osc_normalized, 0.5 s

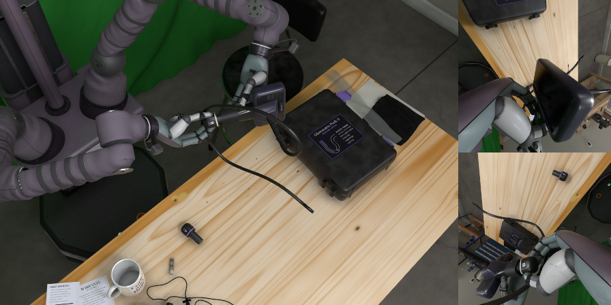R 584 185 412, 21 98 5, 6 3 -100, 23, tips 17 30 139, 24 72 140, 5 64 139, -9 36 58, -23 35 52. L 621 265 413, 31 -95 -5, -12 -9 99, 28, tips 22 -21 139, 20 -65 142, 5 -62 140, -12 -50 134, -27 -57 121. Camera 1139 -265 1428, -37 35 -86, 68 73 1

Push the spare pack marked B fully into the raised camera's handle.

[0.054, 0.081, -0.009, 0.029, 0.100, 0.080, 0.86, 0.000, 0.000, 0.000, 0.000, 0.000, 0.000, 0.000, 0.000, 0.000, 0.000, 0.000, 0.000, 0.000, 0.000, 0.000, 0.000, 0.000, 0.000, 0.000, 0.000, 0.000, 0.78, 0.013, 0.001, 0.001, 0.000, 0.025, -0.021, 0.001, -0.007, 0.006, 0.000, 0.000, 0.000, 0.000, 0.000, 0.000]
